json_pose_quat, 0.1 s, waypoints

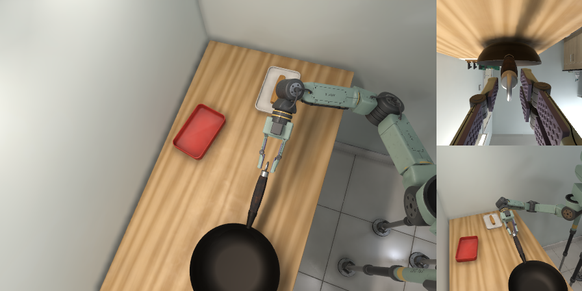R 642 200 142, -37 86 -34, -92 -39 0, 30. Base. Camera 458 408 1117, 33 -14 -93, -71 -68 -15
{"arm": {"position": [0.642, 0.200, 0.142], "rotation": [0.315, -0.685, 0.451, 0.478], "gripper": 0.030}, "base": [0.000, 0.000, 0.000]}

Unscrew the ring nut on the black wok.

{"arm": {"position": [0.642, 0.202, 0.140], "rotation": [0.320, -0.686, 0.450, 0.474], "gripper": 0.001}, "base": [-0.001, 0.000, 0.000]}
